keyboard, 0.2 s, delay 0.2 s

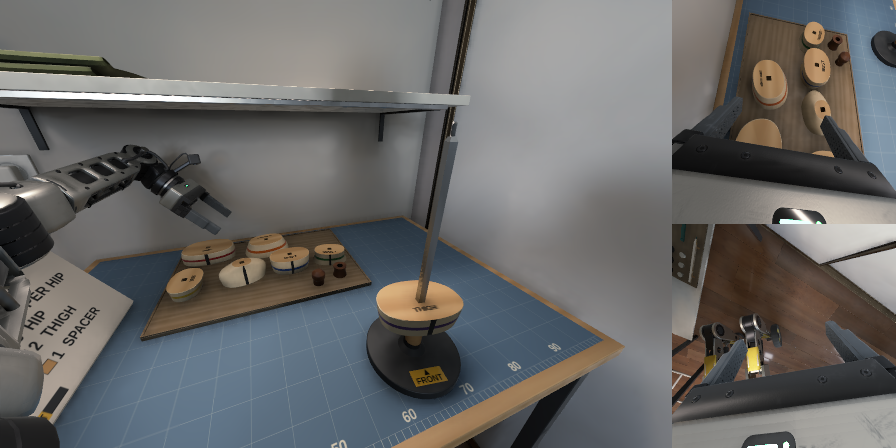R 414 245 -32, 0 100 0, 88 0 -47, 110. L -301 227 538, 69 71 13, 21 -2 -98, 110. Base. Head 28 24. Camera 1105, 0 41 91, 100 0 0

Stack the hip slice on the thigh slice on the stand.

L> a14 f17 w3 q1
